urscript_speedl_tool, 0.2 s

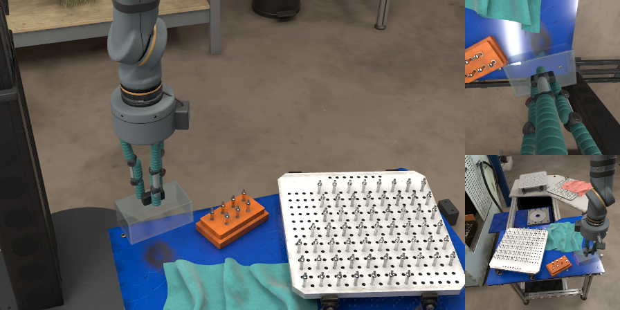R -134 782 882, 0 100 1, -52 1 -86, 22. Base. Camera 900, 0 62 78, 100 -1 0

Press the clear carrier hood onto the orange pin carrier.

speedl(in_tool([0.123, -0.138, -0.075, -0.04, -0.02, -0.21]), a=5)
rq_move(255)
set_base([0.000, 0.000, 0.00])
